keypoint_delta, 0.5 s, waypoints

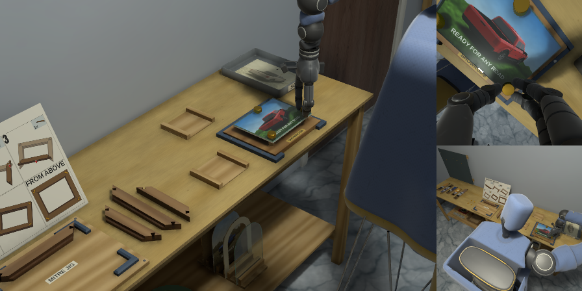R 277 1184 1965, 0 100 0, -5 0 100, 17, tips 0 -25 177, 15 14 178, -15 14 178. Base. Camera 1253, 0 56 83, 100 0 0

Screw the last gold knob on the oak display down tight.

R500500499495500517505500482t500518494i500488495m500488495 B500500500
